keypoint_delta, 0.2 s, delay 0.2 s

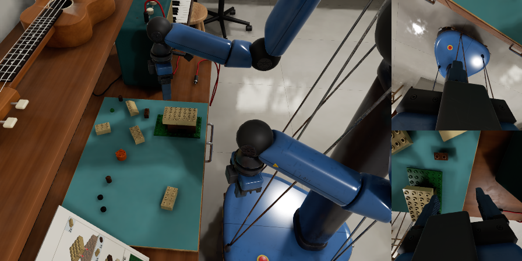R -100 705 805, 0 100 0, -24 0 97, 78. L 125 702 396, 0 100 1, -20 -1 98, 0. Base. Camera 1510, 1 76 65, 100 -1 0

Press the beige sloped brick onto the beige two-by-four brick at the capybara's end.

R396530492509500505488499498 L540502440506500504495500495 B500500500
